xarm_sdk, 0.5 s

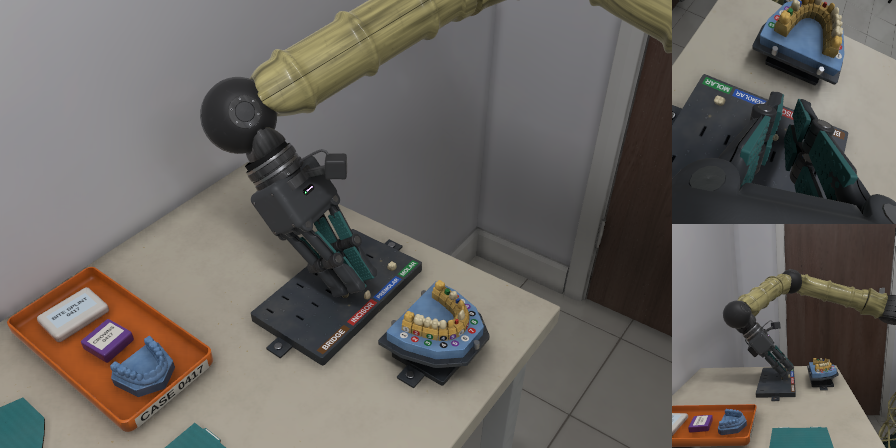R 723 -253 58, -52 33 -79, 53 85 1, 14. Base. Camera 687 355 635, 6 -77 -63, -100 -3 -6
arm.set_servo_cartesian([723.3, -253.1, 58.0, 179.1, -37.9, 148.5])
arm.set_gripper_position(107)
base.move(0.0, 0.0, 0.0)

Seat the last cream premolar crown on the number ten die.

arm.set_servo_cartesian([722.9, -255.3, 44.7, 179.1, -37.9, 146.7])
